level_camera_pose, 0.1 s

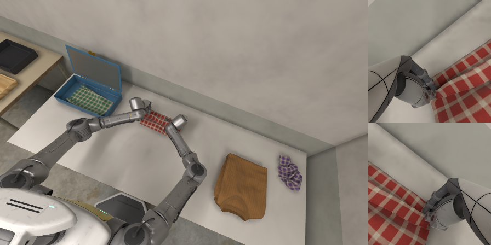R 117 1151 595, -4 99 -10, 36 11 93, 0, tips 19 51 131, 25 60 134, 7 60 134, -11 56 131. L -125 1153 689, -4 99 -9, -36 -10 -93, 0, tips 18 -48 132, 25 -61 136, 6 -59 134, -11 -55 131. Base. Camera 1982, 12 87 47, 99 -14 0
R529788399496599490536511593000t500500500i500500500m500500500r500500500 L469788422496599491464490407000t500500500i500500500m500500500r500500500 B500500500

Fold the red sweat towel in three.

Rt500502499i499496498m499498499r500503500 L469788423t500494498i498507497m500502499r500497500
